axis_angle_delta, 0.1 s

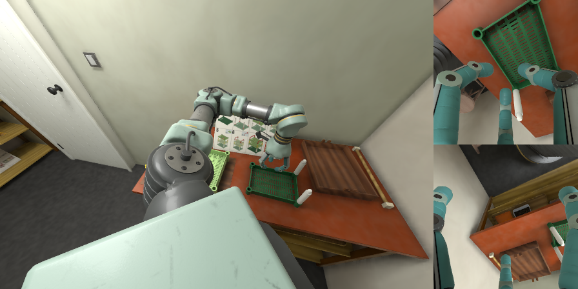R 430 -139 321, 0 0 -100, 0 100 0, 142, tips 0 -82 147, 71 41 147, -71 41 147. L 412 330 196, 0 0 -100, 61 79 0, 39, tips 0 27 146, 24 -14 147, -24 -14 147. Base. Head 67 46. Camera 57 76 698, 27 65 -72, 92 -38 0

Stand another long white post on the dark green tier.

right position: 0.0 0.0 0.0
left position: -5.1 5.8 -0.1; rotation: 0.58 0.81 0.07 0.3; gripper: 3.9; thumb: 0.0 0.0 0.0; index: 0.1 0.0 0.0; middle: 0.0 0.0 0.0
base: 0.0 0.0 0.0
head: -0.2 0.0
